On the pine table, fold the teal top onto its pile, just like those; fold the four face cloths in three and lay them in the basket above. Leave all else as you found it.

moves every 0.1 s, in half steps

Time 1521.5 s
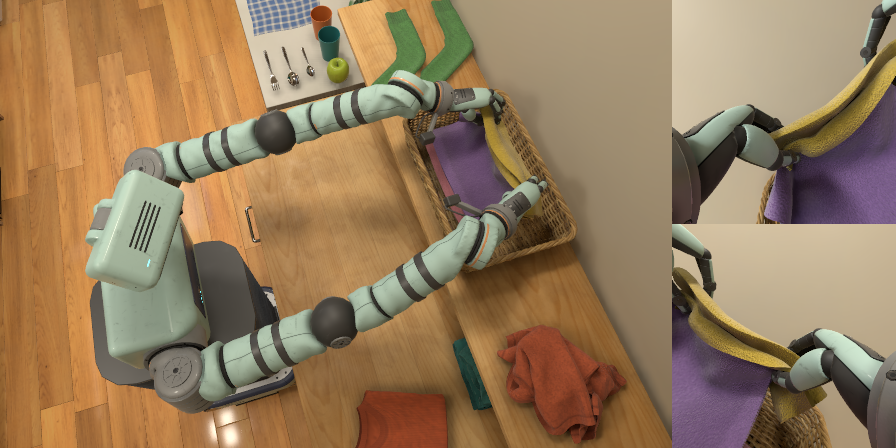C568 R582709350536578551575443534006t512534603i519553605m504552604e490722290 L571707389559581496420558483008t512473605i520454605m504451606e460717391

R494522499 L494524499
R492520498 L492522498499500502500
R490516498499500502500 L490516498498500504500
R488512497500500504500 L488510497
R483508494 L484508497499500502500
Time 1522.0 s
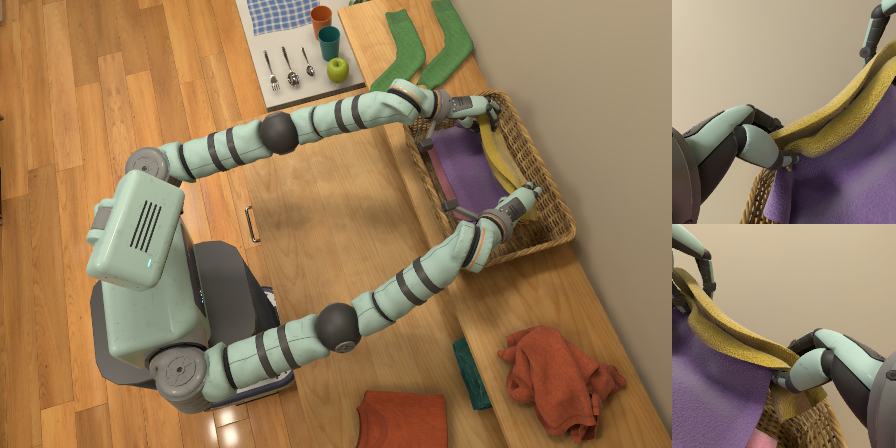C568 R582715350535578551576444534006t512534603i519553605m504551604e492729289 L571713388558581496419556482008t512473605i520454605m504451606e460724395

R478506494499500502500 L478506494498500504500
R478504494499500502500 L477506494
R478504494 L477504494
R479502493 L478502496
R479502493 L480502495
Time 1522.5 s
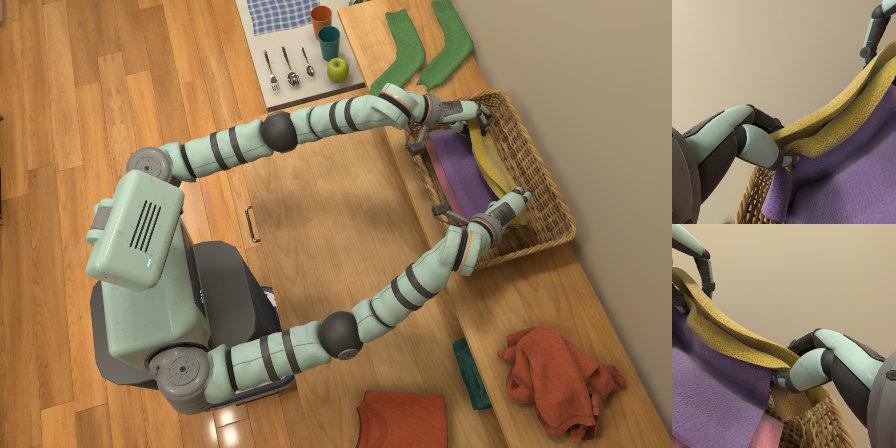C568 R577718349534579551576445534006t512534603i519553605m504551604e493738287 L566715387557582496419555482008t512474605i520454605m504451606e460730400

R481500493 L483502494
R483500494 L483502494
R484500497 L483500494
R484500497 L484500497
hold
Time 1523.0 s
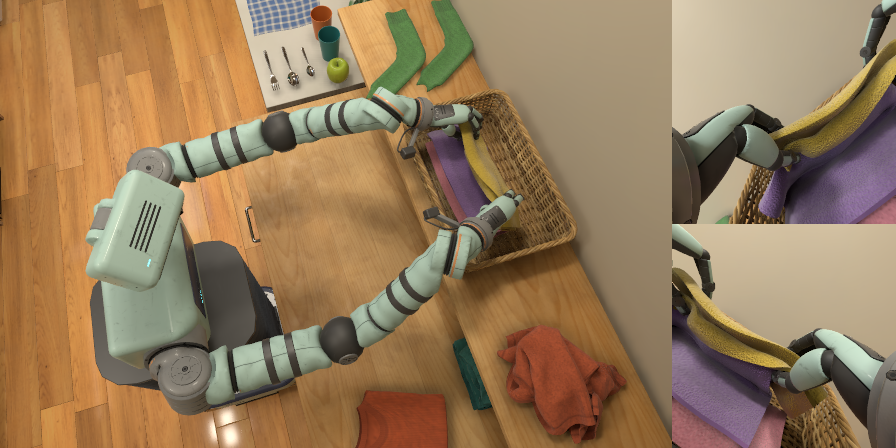C568 R573718348534579551576445534006t512534603i519553605m504551604e493743285 L562717386557582496419555482008t512474605i520454605m504451606e459734403

hold
hold
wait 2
R492498498499500502500 L492498498
R490500498 L488502497
R490502498 L486504496499500502500
